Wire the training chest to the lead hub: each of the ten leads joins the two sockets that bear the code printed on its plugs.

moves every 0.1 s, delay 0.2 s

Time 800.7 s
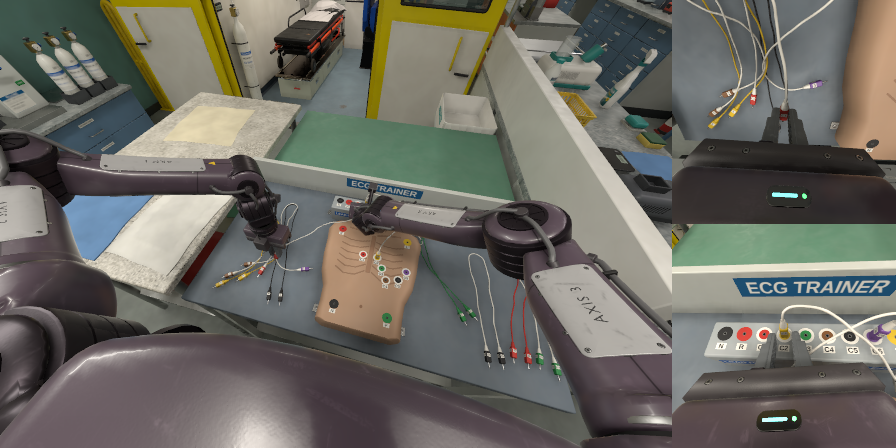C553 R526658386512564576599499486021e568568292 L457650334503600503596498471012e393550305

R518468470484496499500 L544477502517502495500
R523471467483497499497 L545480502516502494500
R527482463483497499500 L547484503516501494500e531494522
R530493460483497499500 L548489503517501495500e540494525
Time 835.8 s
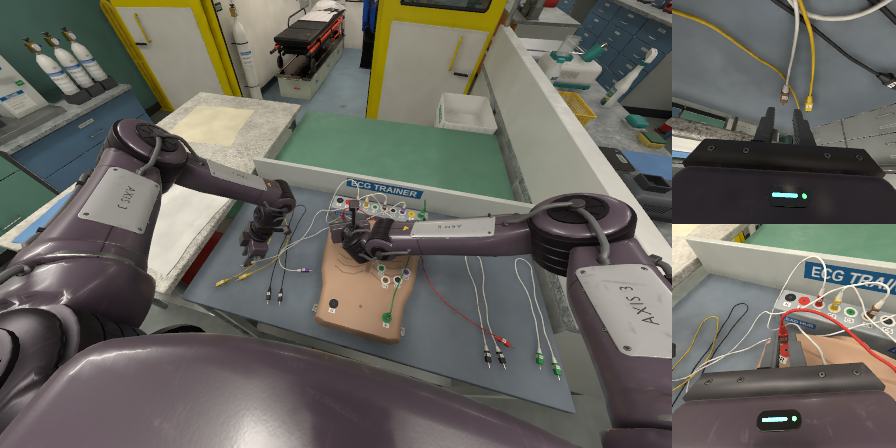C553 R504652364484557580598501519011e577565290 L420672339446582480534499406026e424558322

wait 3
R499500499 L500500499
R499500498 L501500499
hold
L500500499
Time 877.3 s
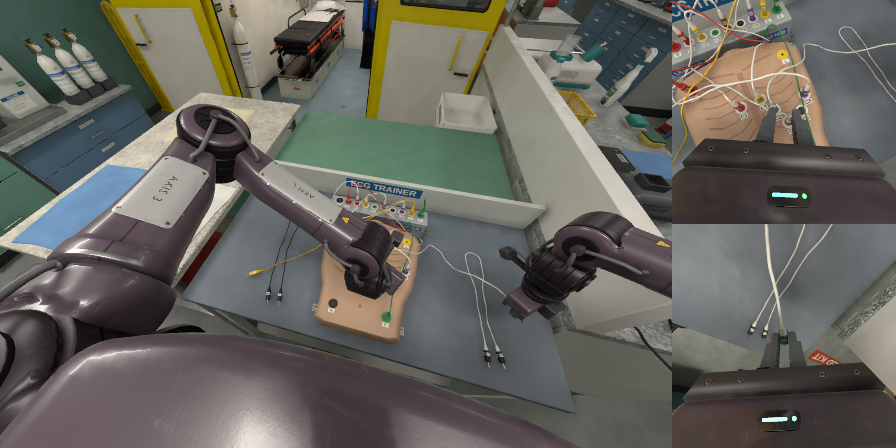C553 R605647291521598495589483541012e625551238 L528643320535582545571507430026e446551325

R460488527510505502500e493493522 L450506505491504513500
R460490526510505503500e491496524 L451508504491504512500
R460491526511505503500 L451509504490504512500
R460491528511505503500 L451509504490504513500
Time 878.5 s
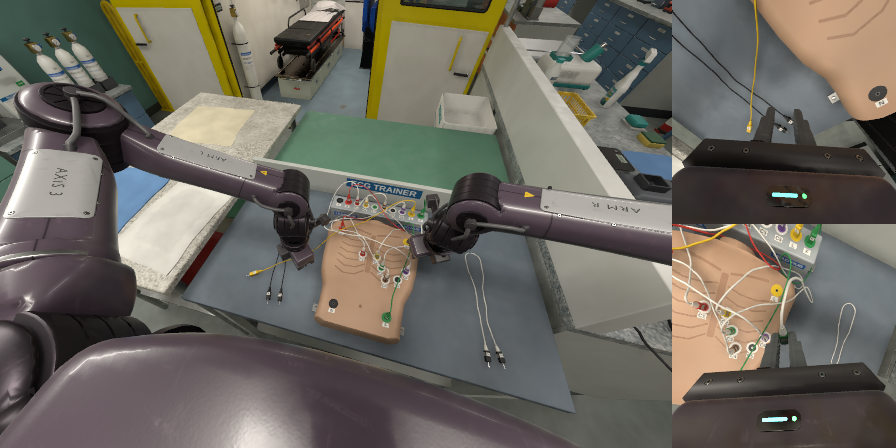C553 R554636330514591538598481509012e605547274 L464653326486599503551509414026e413544318

R462496530511504502500 L455518504491504513500
R464497532511505503500 L456521504491504512500
R467497535511505503500 L458523504491504512500
R473498539511505503500 L462523503491504512500e522515509
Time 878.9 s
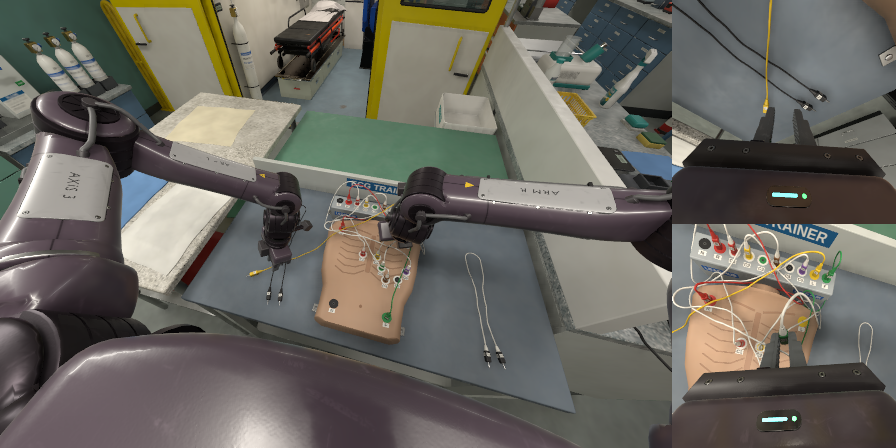C553 R537635344515585551599484499012e592550284 L444662329467594490544506410026e414548319

R482499543511505502500 L467521502492504512500
R493500546511505502500 L476516502493503511500
R501501547511505503500 L484511501494503508500
R507502547511504503500 L492505500497502504500
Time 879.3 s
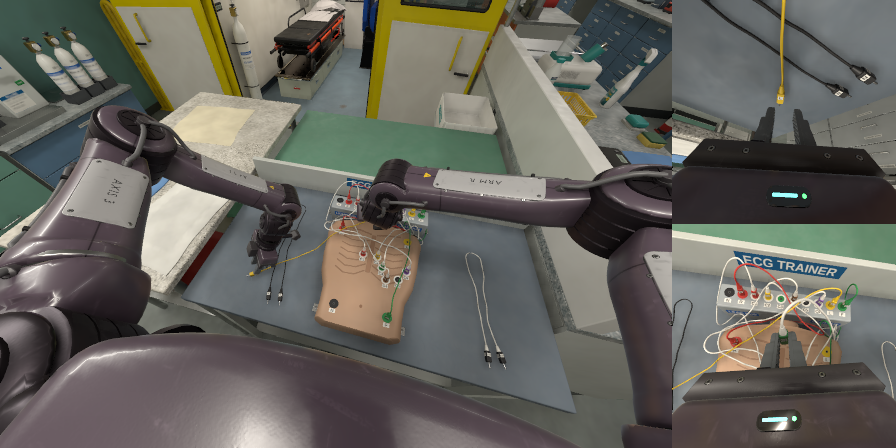C553 R529635363516576563599488488012e581553290 L430671330450584480538501408026e424554322

R511505545511504502500
R511514540512505502500
R510523533511505502500 L499500499
R506528520509504502500
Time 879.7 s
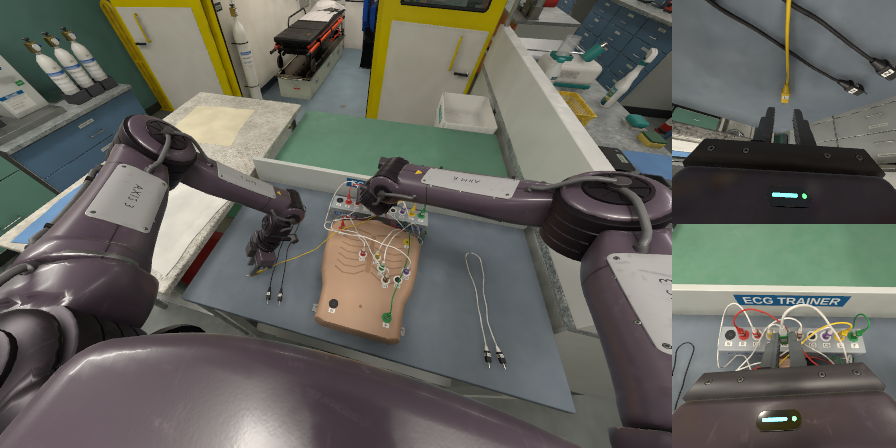C553 R533638383519565573598495479012e576558292 L428672330447582479537500407026e426556323

R503528508508503502500
R502522501
R501514499
R501506499
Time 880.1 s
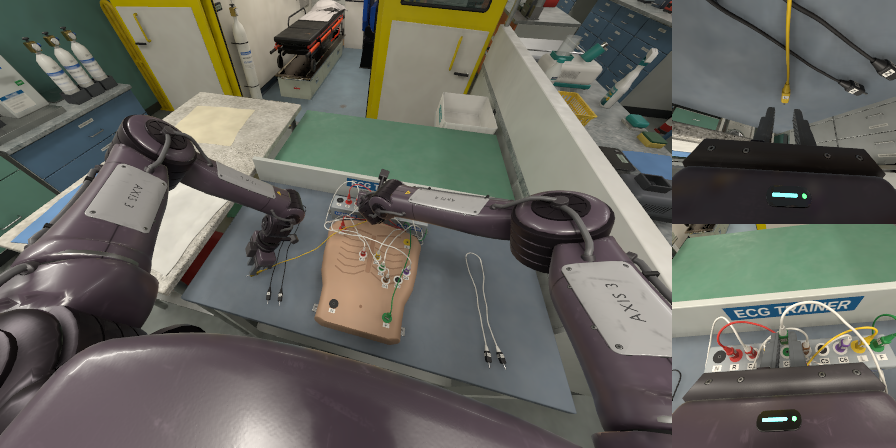C553 R534650389521558579597500474012e571567292 L428672330447582479537500407026e426556323

R500502498
hold
hold
hold
hold
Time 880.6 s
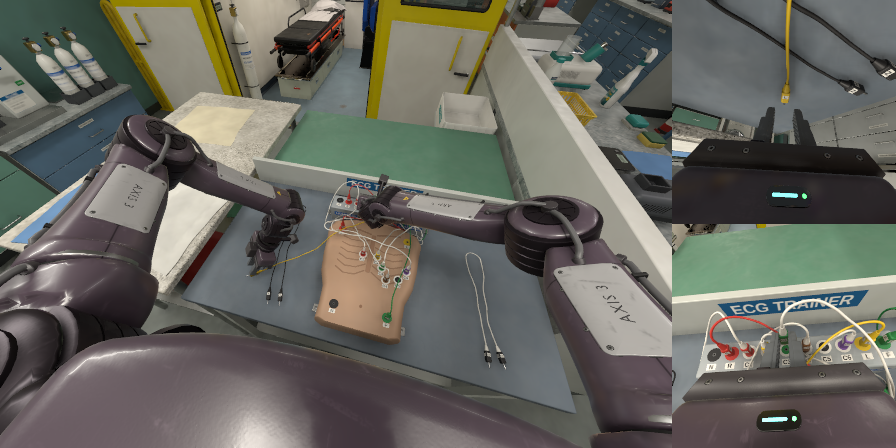C553 R535652389521558579597500474012e571568292 L428672330447582479537500407026e426556323

R500500498
hold
R499500498
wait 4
R497494494
R495491489
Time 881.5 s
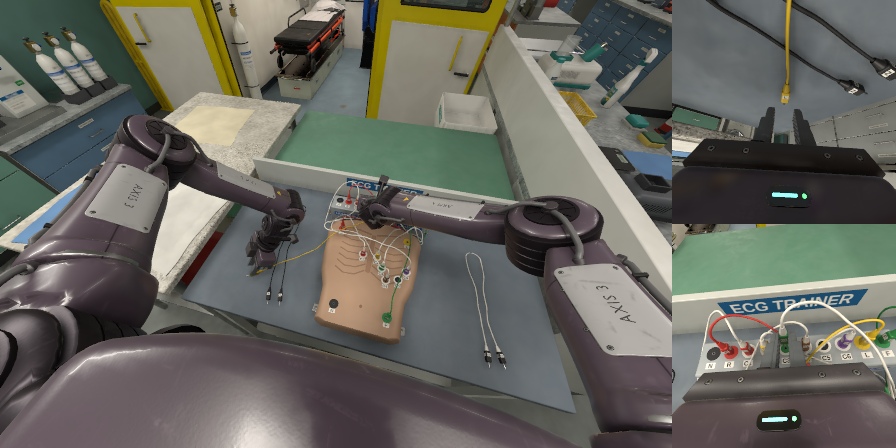C553 R535652389521558579597500474012e571568292 L428672330447582479537500407026e426556323

R494496486
R494504486
R497512492
R500516498
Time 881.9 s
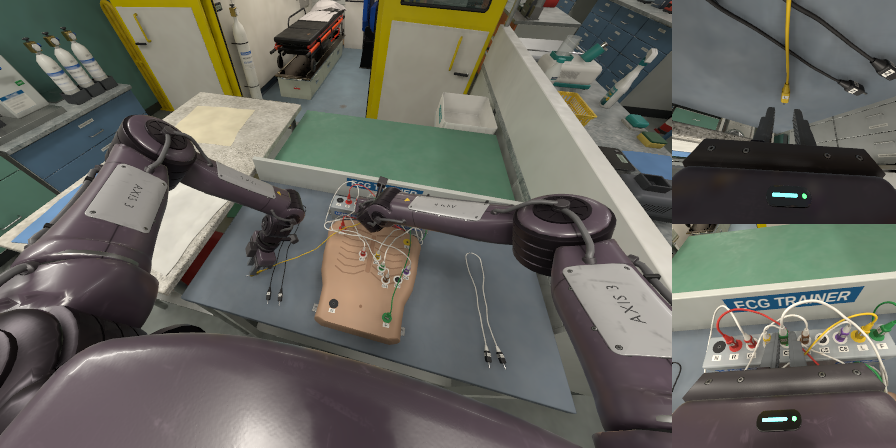C553 R532651384521558579597500474012e573567291 L428672330447582479537500407026e426556323

R501511501
R501503504
R503500509
R505499514
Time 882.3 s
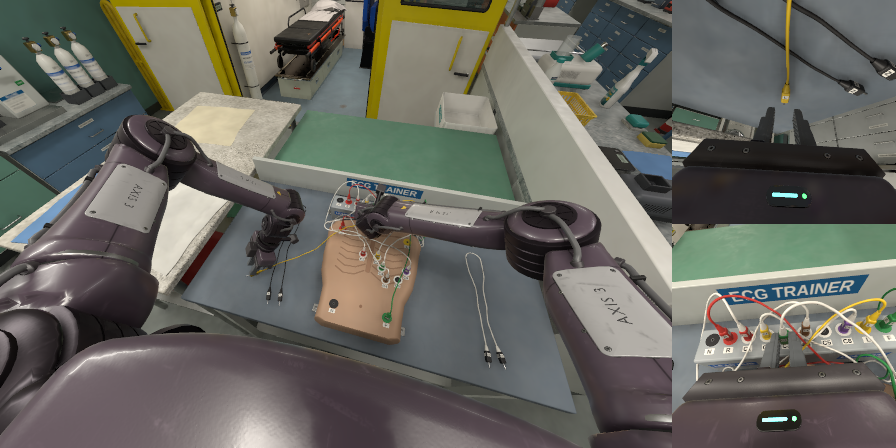C553 R533655384521558579597500474012e571569291 L428672330447582479537500407026e426556323

R504499511
R501499504
hold
hold
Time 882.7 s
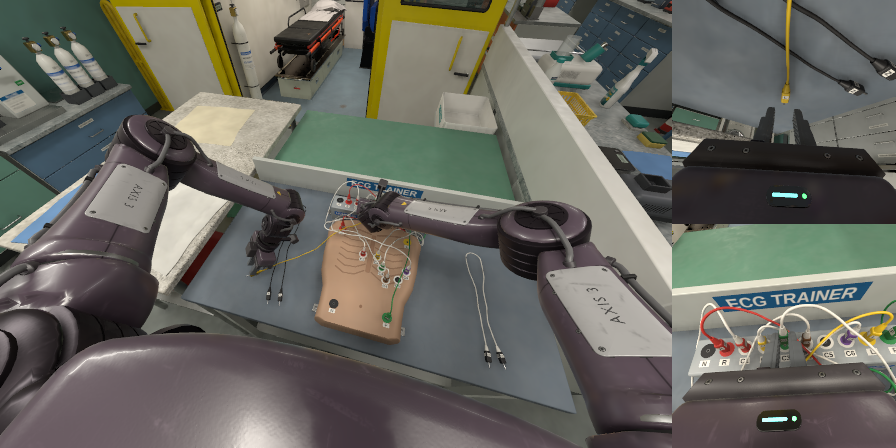C553 R535656389521558579597500474012e569570292 L428672330447582479537500407026e426556323

hold
R500500500 L499507499500501500500
R500501500 L499515499
R499504500 L499516499
R499505500 L499513499
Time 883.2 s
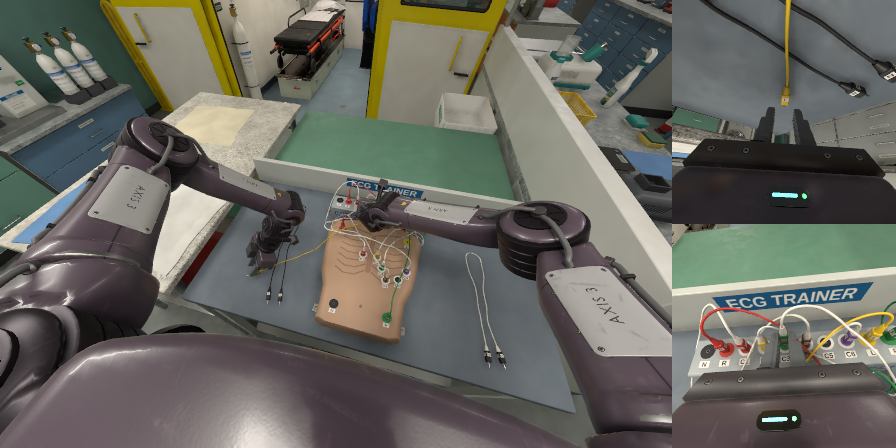C553 R535656389521558579597500474012e569570292 L428675330447582479536500407026e428559323

R500507499 L499509499
R500509499 L500506499500500500474
R499511499 L500503500
R499512499500500500500
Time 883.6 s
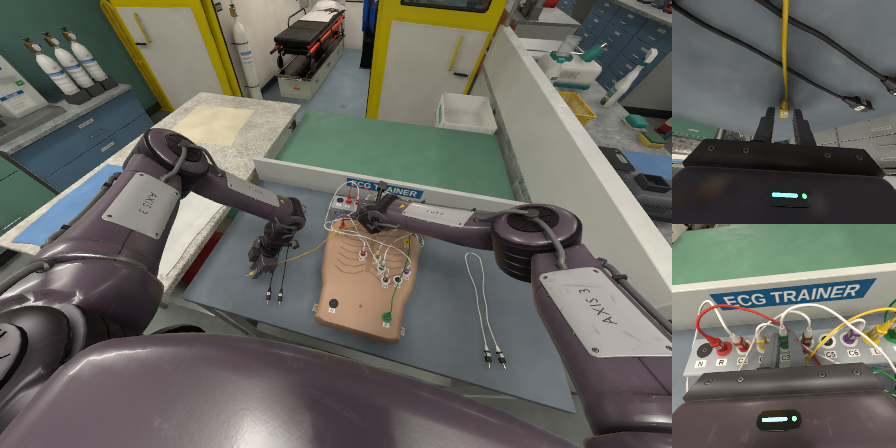C553 R535658389521557579597500474012e568572292 L428680330446582479536500407026e429562323

R499513499
R499514499
hold
hold
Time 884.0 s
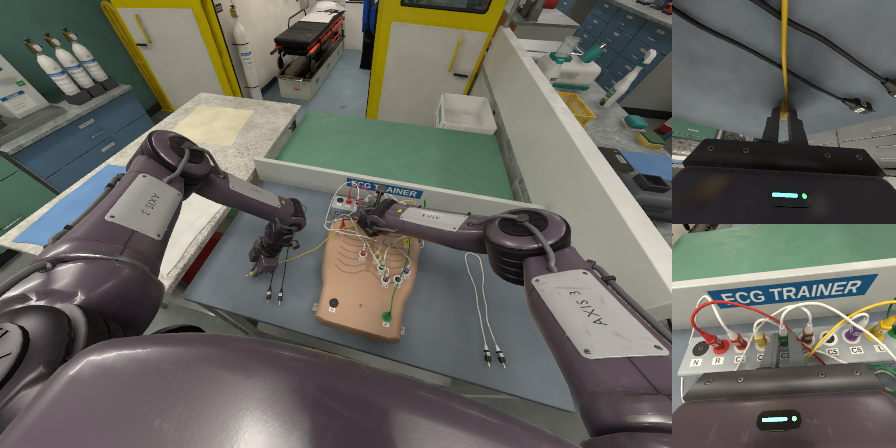C553 R535660390522556580596500474012e567574292 L428680331446582480536500407012e430563324

hold
hold
L501501502
hold
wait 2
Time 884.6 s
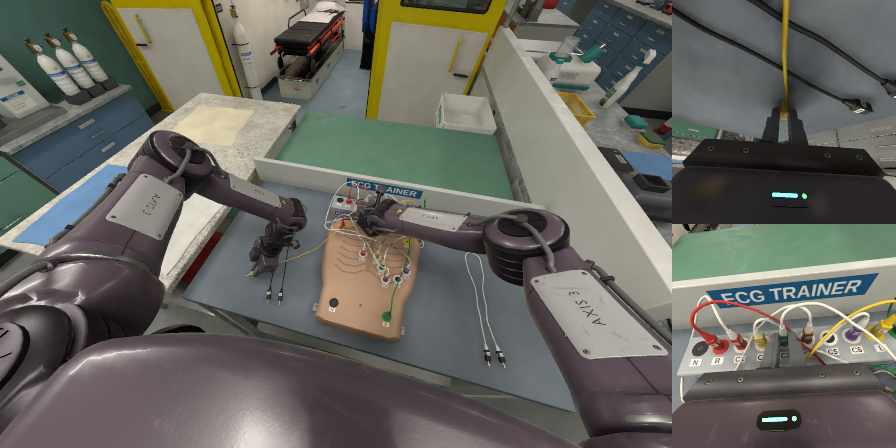C553 R535660390522556580596500474012e567574292 L428680331446582479536500407012e430563324

R499505499498499500510 L503492501501501495500e485493498
R499500499 L508482502502502491500e470483494
R499499499 L512470502503502488500e465476492
L516463501503502487500e465470489
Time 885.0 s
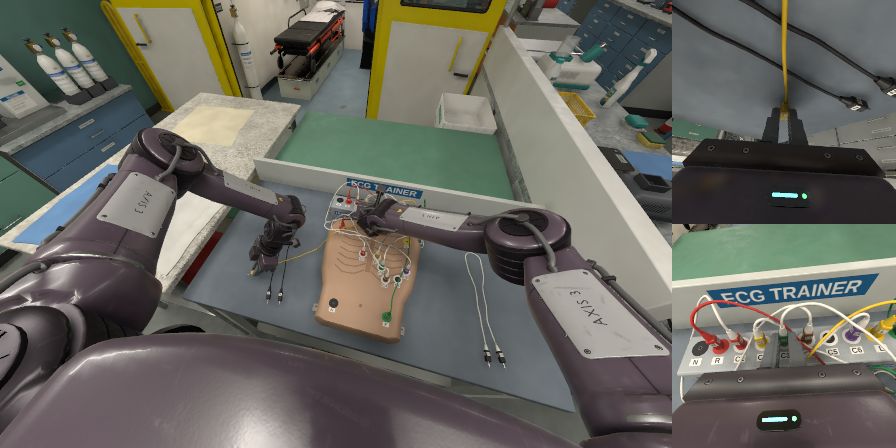C553 R535660389521556580597500474012e567573292 L430676331452586481534499406012e423559322

R499498496 L522460502503502486500
R499498493499500501500 L529460503502502486500
R498493487495500501500 L535465504502502487500
R498486481491500502500e514486500 L539470506503502487500
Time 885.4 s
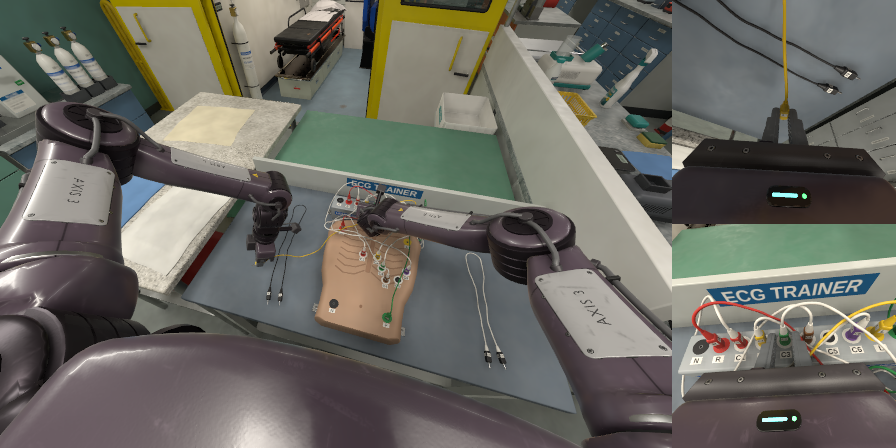C553 R534660388521558579597500474022e568573291 L440659332471595487531496405012e410547316

R502478475489500503500e520479499 L542475506503502486500
R509472471487500503500e527477496 L544479506503502486500
R515470468486500503500e532479492 L546482506503502486500
R520471466486500503504 L547482507503502486500
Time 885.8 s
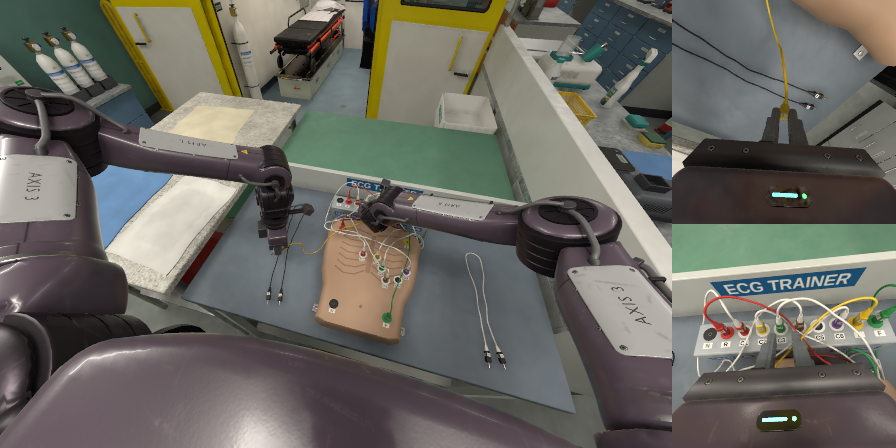C553 R536651378518570569597500475022e578564290 L459647335490599492527495404012e407542314

R523480462486500503500 L547483506503502486500
R525490458485499503500 L547485506503502486500
R525499456485499503500 L547488507503502486500e509500505
R526504457486500503500 L548489507503502486500e511501506
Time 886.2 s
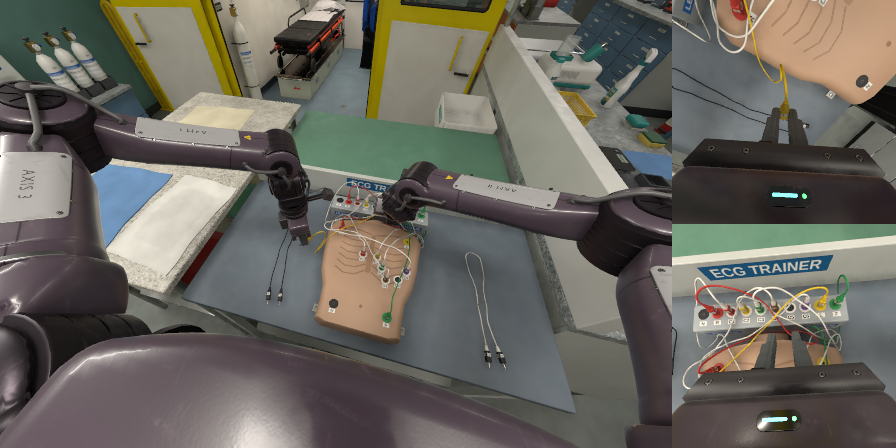C553 R545642361514584553597499476026e593557284 L480640338511599496522494403012e409542315

R526507457486500503500 L549491507503502485500e510505506
R525508456485500503500 L548493508503502485500
R525509456485500503500 L548495508504502486500
R525509456485500503500 L548496507504502486500
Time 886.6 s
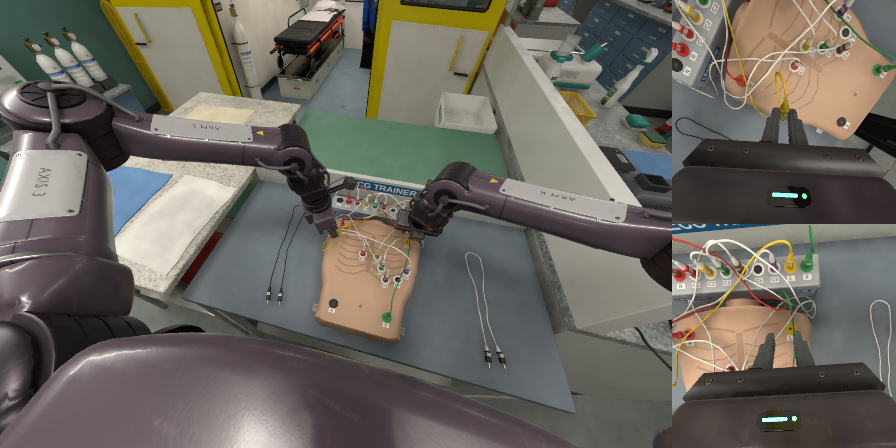C553 R556644343509594534597499476026e604555275 L502636342532595500518493402012e413543318

R525509457486499503500 L549498507503502486500
R525508457486499503500 L549500508503502485500
R524508457486500503500 L548502507503502485500
R524508457486500503500e512499482 L548502507504502486500
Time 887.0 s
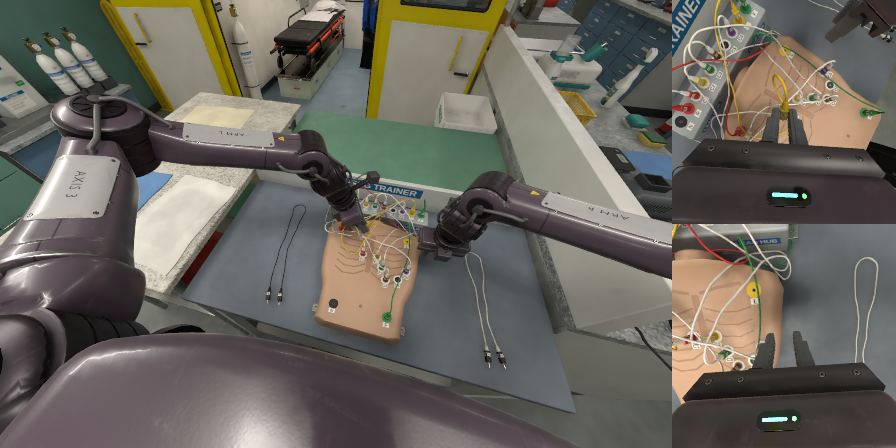C553 R568648324504599513597499478026e613556264 L524635345552586502513495401012e421549322

R524508457486499503500e511495483 L548502507504502486500
R524509458486499503500e509493487 L547504507503502486500
R524511458486500502500e506492489 L541514507503502486500
R524513459486500502500e505493492 L534523506504502486500
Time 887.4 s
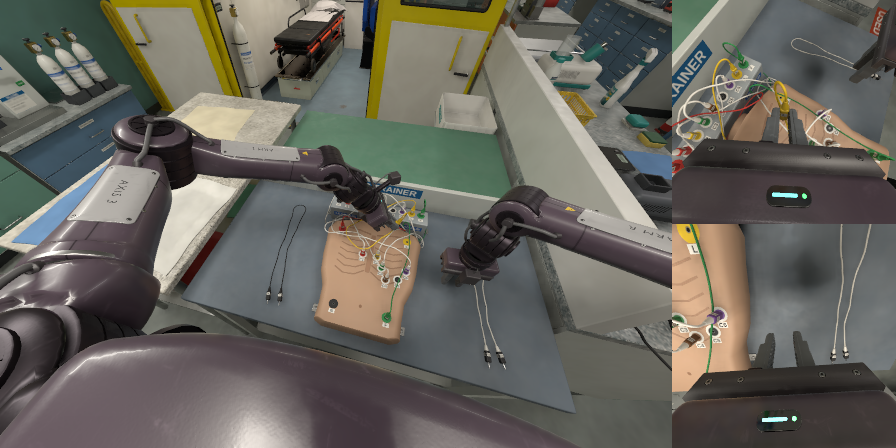C553 R579652305499600492598500479026e618554256 L546636349568573504509497400012e431558324

R523515460486500503500e504500493 L520529503503501487500
R523517460486500503500 L507529501502501490500
R522521460486499503500 L500523499502501494500
R521522463486499503500 L498515499501500498500
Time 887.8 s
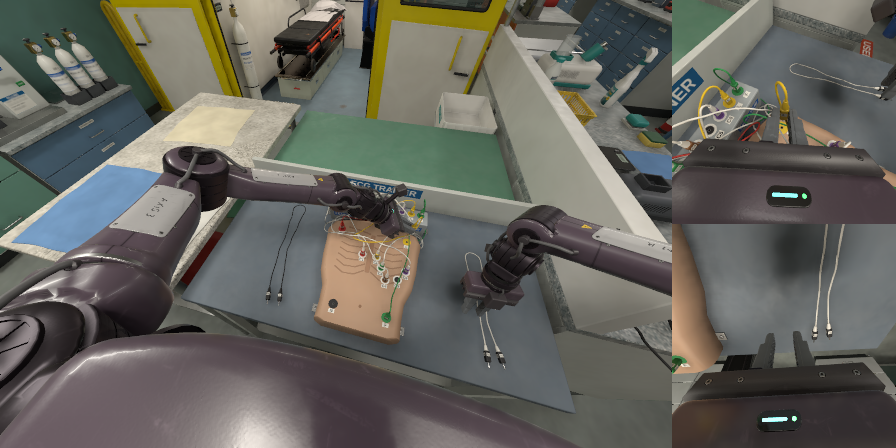C553 R590660287494595471598499479026e620554251 L557648351581559505506499400012e437572322

R519521466486500503500 L498507499
R516519471487500503500
R512515478489499502500
R508510484491499501500
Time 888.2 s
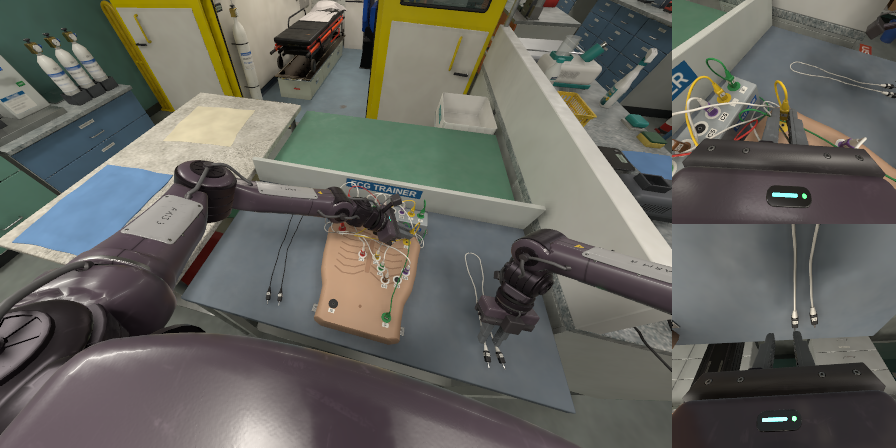C553 R598670272489587452598500479026e619560253 L557652350582557505506500400012e438575322

R503504492495500501500
hold
R499499499
hold
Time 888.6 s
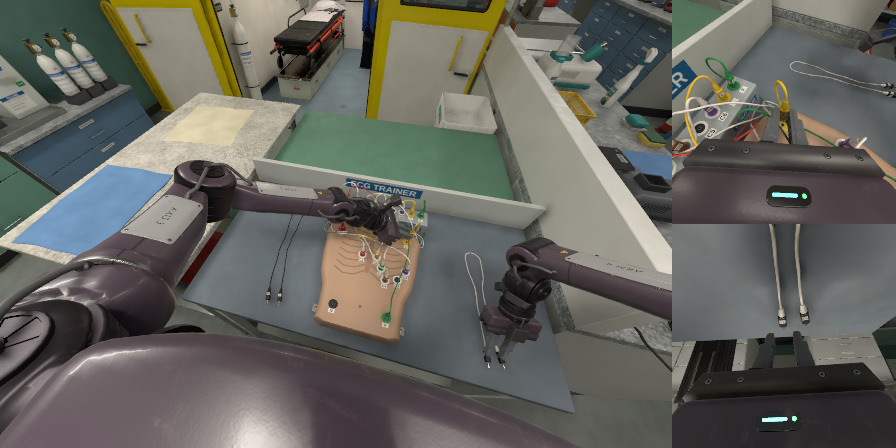C553 R601672268488582444598500480026e617562256 L557652350582557505506500400012e438575322

L499499500
hold
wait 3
L497504494
L496508489
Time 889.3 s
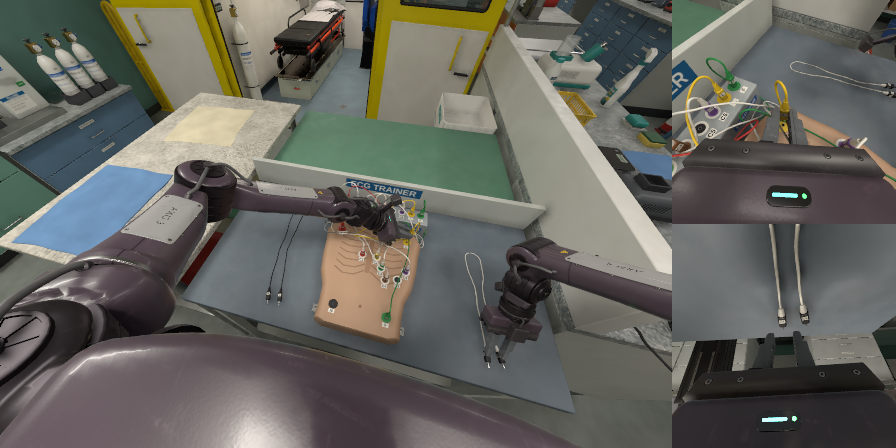C553 R601672268488582444598500480026e617562256 L557652351582558505506500400012e438575322

R498499499 L496509489
L497508492
L498506494
L501502497
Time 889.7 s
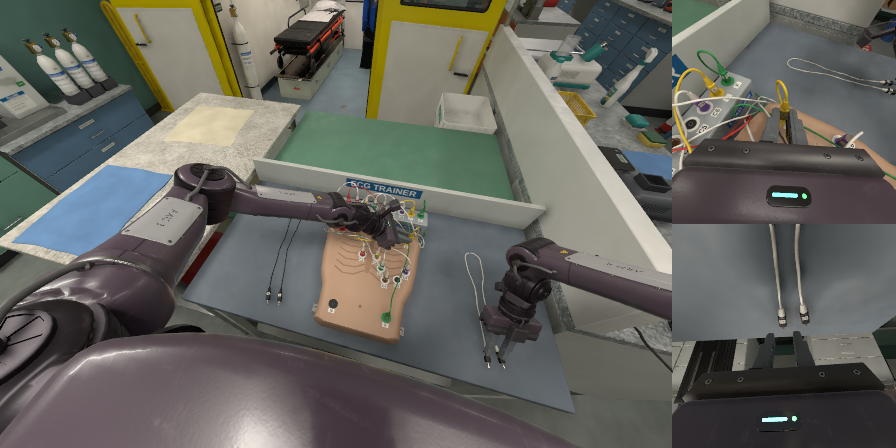C553 R601672268488582444598500480026e617562256 L556655347582558505506500400012e437577321

L506500498
L511499497
L520499495
L524499494
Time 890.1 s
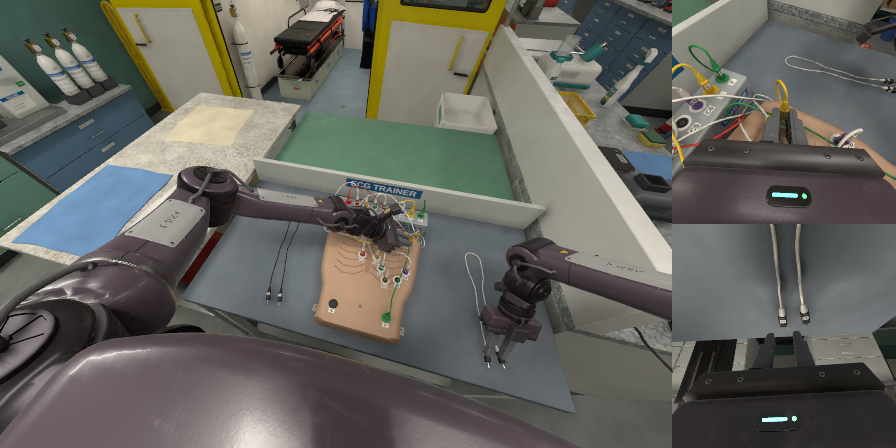C553 R601672268488582444598500480026e617562256 L558656346582558505506500400012e439578321

L512498496
L495496500
L482494505
L477491508
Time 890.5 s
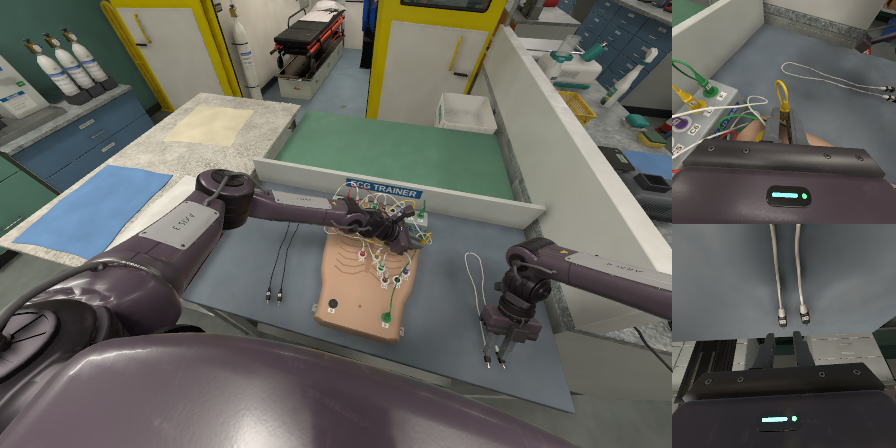C553 R601672268488582444598501480026e617562256 L564656344581558505506500400012e443578321

L482490510
L490490511
L496494508
L498497504
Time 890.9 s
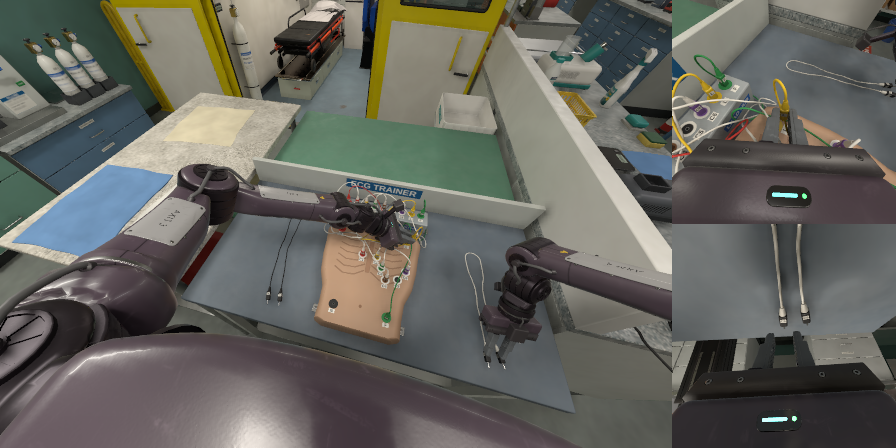C553 R601672268488582444598500480026e618562256 L558653349582557505506500400012e438575322

hold
hold
hold
hold
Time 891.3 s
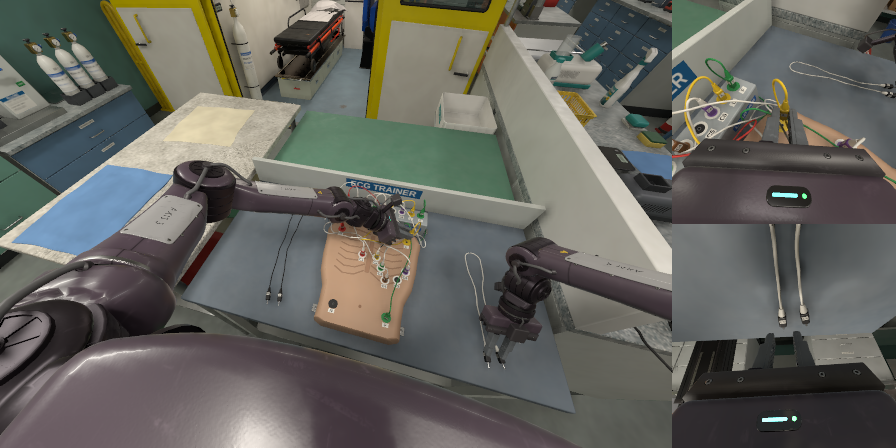C553 R601672268488582444598500480026e617562256 L557652350582557505506500400012e437575322

hold
L498499498
hold
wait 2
L499502492500495500500
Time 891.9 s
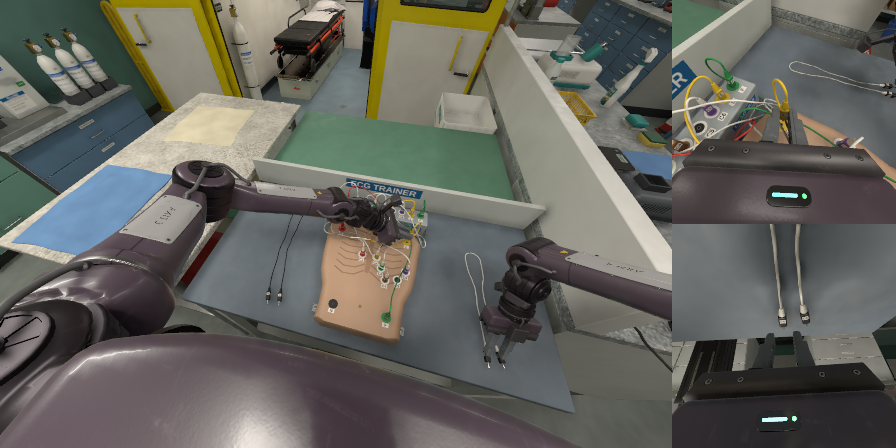C553 R601672268488582444598500480026e617562256 L557652350582558505506500400012e437575322

L498505486500489500500
L498508485500487500500
L498510490500489500500e501509497
L499507497500493499500
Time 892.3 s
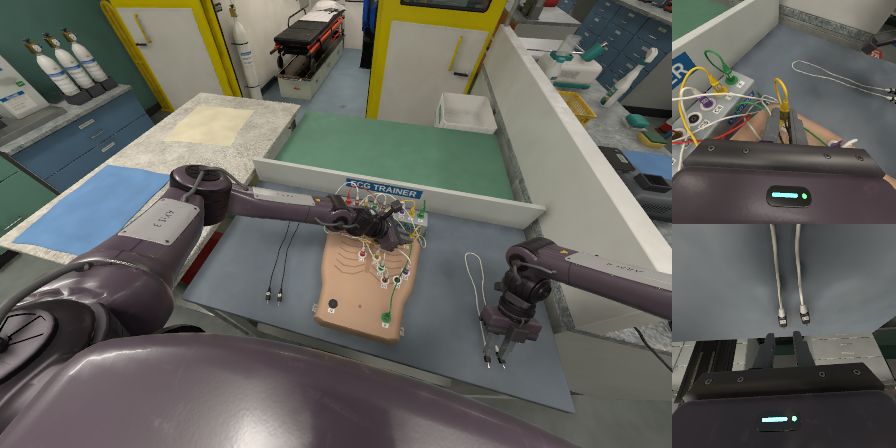C553 R601672268488582444598500480026e617562256 L556654346580558516519500402012e435578320

L500503503
L500501510
L500500514
L500499510
